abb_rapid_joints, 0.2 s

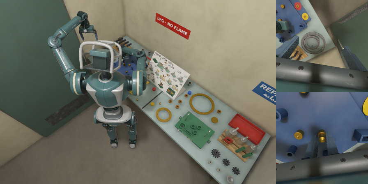R joints 84 4 -108 50 -82 71 -147, 572 -36 916, 1 1 -100, -22 98 1, 21. L joints 135 31 -120 73 -54 98 -145, 503 221 1286, 0 0 -100, 0 100 0, 110. Torso joints 478. Base. Camera -629 -253 2153, 56 3 -83, 3 -100 -2
T_ROB_R: MoveAbsJ [84.1,4.0,-108.2,50.4,-82.4,71.2,-146.7], vmax, fine, tool0;
T_ROB_R: g_MoveTo 20.9;
T_ROB_L: MoveAbsJ [134.9,31.4,-119.6,73.5,-53.7,98.2,-145.2], vmax, fine, tool0;
T_ROB_L: g_MoveTo 110.0;
Set_torso [477.7];
Set_base [0.0,0.0,0.0];

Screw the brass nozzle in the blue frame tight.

T_ROB_R: MoveAbsJ [84.0,3.9,-108.1,50.3,-82.3,71.3,-147.6], vmax, fine, tool0;
